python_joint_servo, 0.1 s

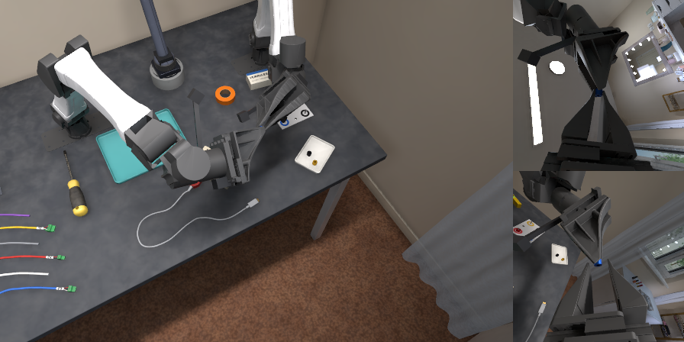R joints 20 29 74 17 28 94, 475 32 1066, 9 97 -23, 53 15 84, 30. L joints 20 7 132 -74 66 47, 466 50 1061, 64 -67 38, 73 40 -55, 12. Camera 870 -221 1730, -41 27 -87, 49 87 4
right.servo_j([0.347, 0.506, 1.288, 0.290, 0.492, 1.648])
right.gripper.move(0.030)
left.servo_j([0.343, 0.125, 2.310, -1.289, 1.148, 0.818])
left.gripper.move(0.012)

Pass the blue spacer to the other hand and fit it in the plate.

left.servo_j([0.339, 0.121, 2.310, -1.288, 1.145, 0.820])
left.gripper.move(0.002)
